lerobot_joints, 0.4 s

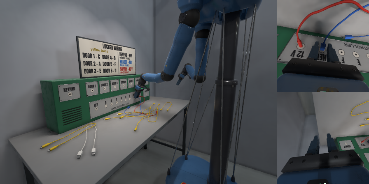R joints 56 -6 122 26 -102 -56, 351 -449 989, 46 7 -88, -15 99 0, 28. L joints -25 22 70 -11 -69 27, 620 13 894, 43 0 -90, -1 100 0, 30. Torso joints 780. Base. Camera -133 1027 1157, 57 -80 -17, -81 -58 -2
{"right_j1.pos": 56.0, "right_j2.pos": -5.9, "right_j3.pos": 122.2, "right_j4.pos": 25.6, "right_j5.pos": -102.2, "right_j6.pos": -55.8, "right_grip.pos": 30, "left_j1.pos": -24.6, "left_j2.pos": 21.9, "left_j3.pos": 70.3, "left_j4.pos": -11.2, "left_j5.pos": -69.4, "left_j6.pos": 26.8, "left_grip.pos": 32, "t1.pos": 779.6, "forward.pos": 0.0, "left.pos": 0.0, "turn_left.pos": 0.0}

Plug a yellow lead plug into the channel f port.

{"right_j1.pos": 56.1, "right_j2.pos": -6.0, "right_j3.pos": 122.3, "right_j4.pos": 25.7, "right_j5.pos": -102.2, "right_j6.pos": -55.9, "right_grip.pos": 30, "left_j1.pos": -25.0, "left_j2.pos": 20.3, "left_j3.pos": 76.0, "left_j4.pos": -11.3, "left_j5.pos": -73.5, "left_j6.pos": 26.6, "left_grip.pos": 32, "t1.pos": 779.6, "forward.pos": 0.2, "left.pos": 0.0, "turn_left.pos": 0.0}
